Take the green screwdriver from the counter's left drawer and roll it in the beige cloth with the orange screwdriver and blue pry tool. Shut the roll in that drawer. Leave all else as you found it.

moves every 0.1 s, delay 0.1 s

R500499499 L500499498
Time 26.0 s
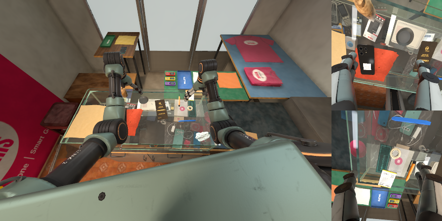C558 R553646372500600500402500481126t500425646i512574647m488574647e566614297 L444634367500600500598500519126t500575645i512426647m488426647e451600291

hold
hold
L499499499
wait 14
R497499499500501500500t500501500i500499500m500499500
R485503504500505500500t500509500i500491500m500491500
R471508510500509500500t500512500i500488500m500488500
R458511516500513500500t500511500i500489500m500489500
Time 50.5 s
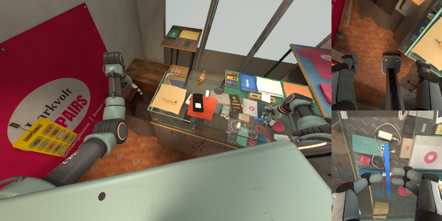C558 R672672340501600503526497596015t500484629i512516631m488516631e625587278 L444634367500600500598500519126t500575645i512426647m488426647e450600291

Rt500502500i500495500m500495500
Rt500502500i500495500m500495500
R498501499t500503500i500495500m500495500
Rt500498501i500495500m500495500
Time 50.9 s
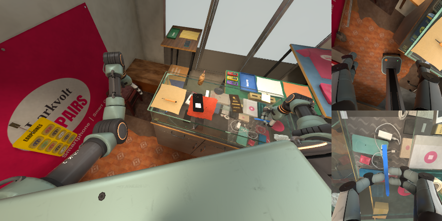C558 R672672340501600503526497596006t500487629i512510631m488510631e625587279 L444634367500600500598500519126t500575645i512426647m488426647e450599291

Rt500500499i500500499m500499500
Rt500502498i500499498m500499498
Rt500505497i500498498m500498498
hold
Rt500504499i500497499
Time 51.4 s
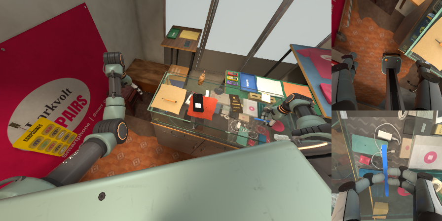C558 R672672340501600503526497597004t500488628i512509630m488509630e624587279 L444634367500600500598500519126t500575645i512426647m488426647e450599291

Rm500497499
hold
R498501498
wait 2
R498499497
R498495497
R499489498
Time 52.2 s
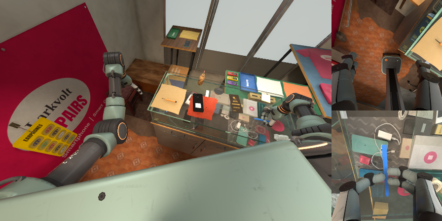C558 R672672340501600503526497597003t500488628i512509630m488509630e625587279 L444634367500600500598500519126t500575645i512426647m488426647e450600291

R499481498
R499473498501500500500t500504498i500496499m500496499
R499468498
R499468498
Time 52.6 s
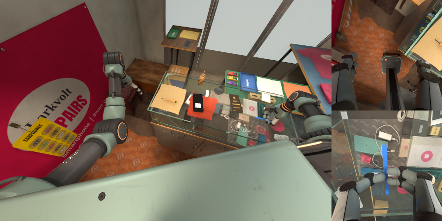C558 R671665340501600503526497596003t500488629i512508630m488508630e628582274 L444634367500600500598500519126t500575645i512426647m488426647e450600291

R498473498
R498484498t500506497i500496498m500496498
hold
R499498498500500501500
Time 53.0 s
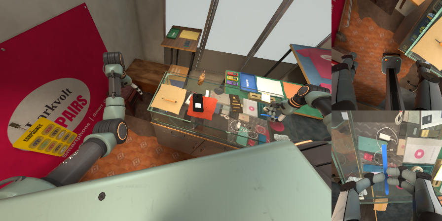C558 R671655340501600503526497597002t500488629i512508631m488508631e633573271 L444634367500600500598500519126t500575645i512426647m488426647e450600291

R499498498
hold
hold
hold
R484499504500499500500
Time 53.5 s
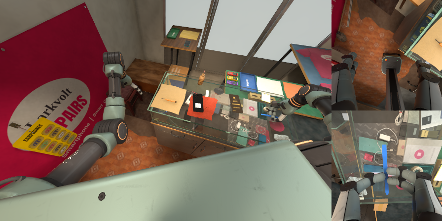C558 R671655340500600503526497597002t500488629i512508631m488508631e633573271 L444634367500600500598500519126t500575645i512426647m488426647e450600291

R469499511499498500500
R456499516498497501500
R449499520499496501500
R443500522500495500500
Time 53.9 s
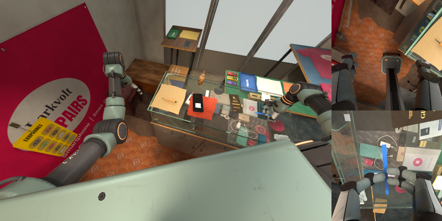C558 R661655345500600502524499597002t500488629i512508631m488508631e632576272 L444634367500600500598500519126t500575645i512426647m488426647e450600291

R444500521501496500500
R443500520501496501500
R443500520502497501500
R444499520503497500500
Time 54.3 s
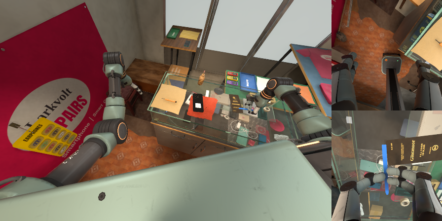C558 R637656354499600502517498598002t500488629i512508631m488508631e627586274 L444634367500600500598500519126t500575645i512426647m488426647e450600291

R443499520503497500500
R443499519504497500500
R442500519504497500500
R443499519504497500500
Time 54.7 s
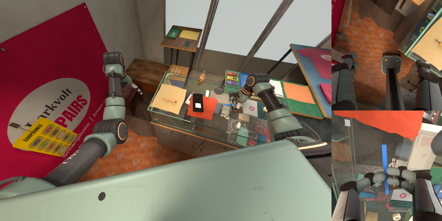C558 R613656363499600506513494599002t500488629i512508631m488508631e615599279 L444634367500600500598500519126t500575645i512426647m488426647e450600291

R443499519504497501500
R442499518505497501500
R443499517505497500500
R443498517505497500500
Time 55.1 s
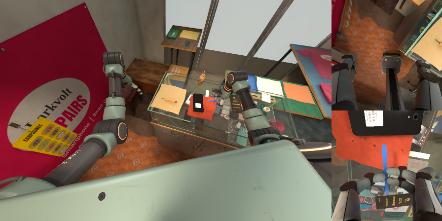C558 R589657372498599512509488599002t500488629i512508631m488508631e598610286 L444634367500600500598500519126t500575645i512426647m488426647e450600291

R442498517505498500500
R443499517505498500500
R442499517505497500500
R443498517505497500500
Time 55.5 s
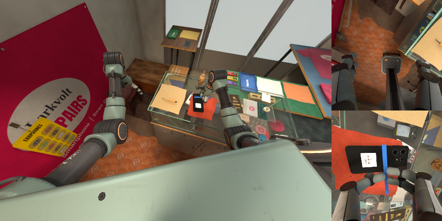C558 R565656380497598519505481598002t500488629i512508631m488508631e577616291 L444634367500600500598500519126t500575645i512426647m488426647e450600291

R442498517505497500500
R442498517505497499500
R443498516505497499500
R442497516506497499500
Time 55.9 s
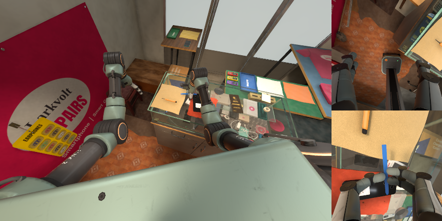C558 R541656388497597525501475597002t500488629i512508631m488508631e557616296 L444634367500600500598500519126t500575645i512426647m488426647e451600291

R445498516506497498500
R452498514505497498500
R463498510504498499500
R479498505
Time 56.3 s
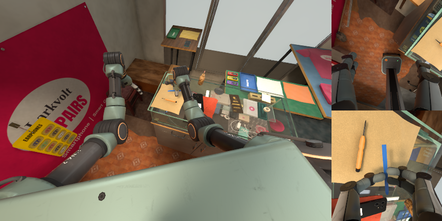C558 R519656395498595532496468595002t500488629i512508631m488508631e540610299 L444634367500600500598500519126t500575645i512426647m488426647e451600291

hold
hold
hold
hold
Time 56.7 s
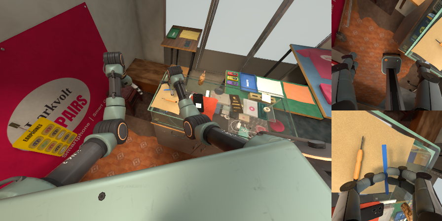C558 R513655397498594534495466594002t500488629i512508631m488508631e536608300 L444634367500600500598500519126t500575645i512426647m488426647e451600291

hold
R500500499
R501500499
R502499499
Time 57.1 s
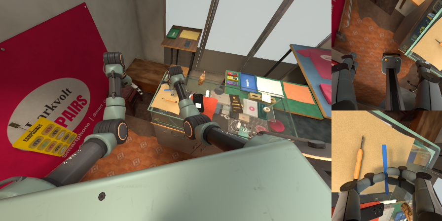C558 R513656397498594534495466594002t500488629i512508631m488508631e536608300 L444634367500600500598500519126t500575645i512426647m488426647e451600291

hold
hold
hold
B500502498
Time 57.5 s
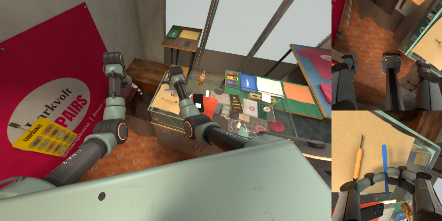C558 R513656397498594534495466594002t500488629i512508631m488508631e536608300 L444634367500600500598500519126t500575645i512426647m488426647e451600291

B499510492
B498522482
B497535472
B496546464
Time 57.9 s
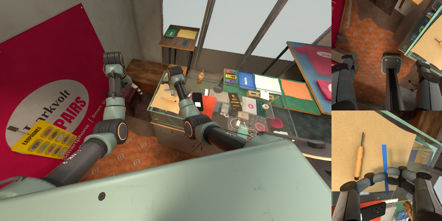C558 R513656397498594534495466594002t500488629i512508631m488508631e535608300 L444634366499600500598501519126t500575645i512426647m488426647e450600290

B496556458
B496562453
B496565450
B496565449
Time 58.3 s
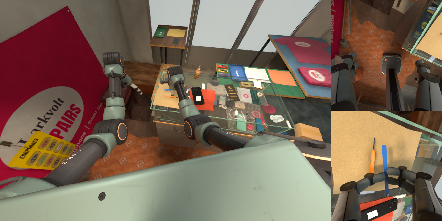C558 R513655397498594534495466594002t500488629i512508631m488508631e538608302 L444634367500600500598500519126t500575645i512426647m488426647e453600292

B496565448
B496559453
B496553459
B497544465
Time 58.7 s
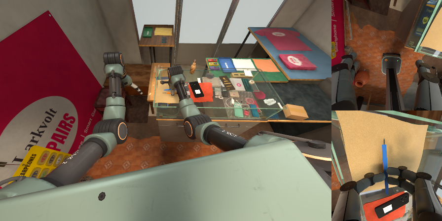C558 R514656397498594534495466594002t500488629i512508631m488508631e537608301 L445634367500600500598500519126t500575645i512426647m488426647e451599291

B497534473
B498520484
B499508493
hold
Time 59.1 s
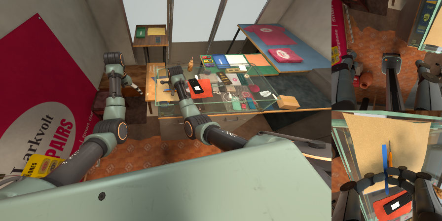C558 R514655397498594534495466594002t500488629i512508631m488508631e539608301 L445634367500600500598500519126t500575645i512426647m488426647e453600292

hold
hold
hold
hold
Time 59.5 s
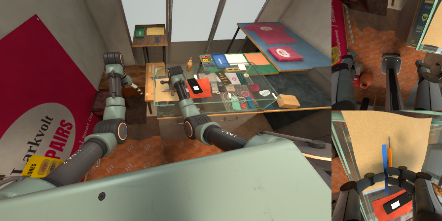C558 R513656397498594534495466594002t500488629i512508631m488508631e535608300 L444634367500600500598500519126t500575645i512426647m488426647e450600290

hold
hold
hold
hold
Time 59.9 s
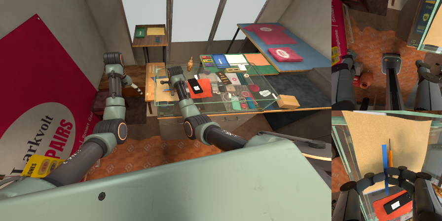C558 R514656397498594534495466594002t500488629i512508631m488508631e537608300 L445634367500600500598500519126t500575645i512426647m488426647e451600291

R499507503500499500500
R496516507500497499500
R495521510500496498500
R496522510
